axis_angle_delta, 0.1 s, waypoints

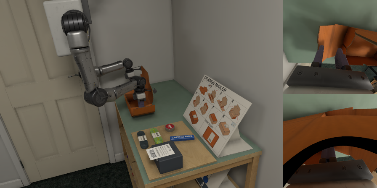R 344 -74 73, 0 0 -100, -2 -100 0, 0. L 357 243 115, 11 -8 -99, -2 -100 8, 34. Base. Camera 106 -1311 727, 18 89 -41, 97 -24 -10

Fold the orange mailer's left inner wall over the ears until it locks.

right position: -0.1 -0.2 -0.7; rotation: -0.95 -0.28 -0.14 0.3; gripper: 0.0
left position: -1.3 7.4 -0.9; rotation: -0.28 0.96 -0.07 4.2; gripper: 6.0
base: 0.1 0.0 0.0
